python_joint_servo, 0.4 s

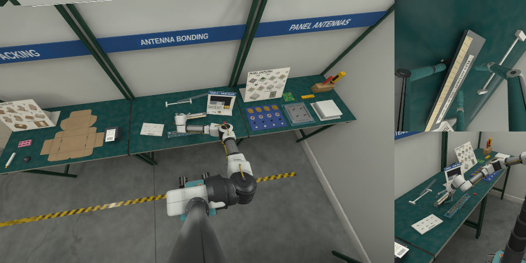R joints 62 13 -98 76 28 -68 90, 721 14 35, 56 -8 -82, 82 -10 57, 74, tips 0 -44 199, 38 22 199, -38 22 199. Torso joints 458. Base. Camera 39 -15 1161, 41 -6 -91, -16 -99 0
arm.servo_j([1.086, 0.223, -1.703, 1.332, 0.495, -1.179, 1.568])
arm.gripper.move(0.074)
arm.move_thumb(0.000, -0.044, 0.199)
arm.move_index(0.038, 0.022, 0.199)
arm.move_middle(-0.038, 0.022, 0.199)
torso.move(0.458)
base.move(0.000, 0.000, 0.000)

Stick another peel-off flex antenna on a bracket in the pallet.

arm.servo_j([1.081, 0.198, -1.703, 1.309, 0.491, -1.178, 1.572])
arm.gripper.move(0.077)
arm.move_thumb(0.000, -0.047, 0.199)
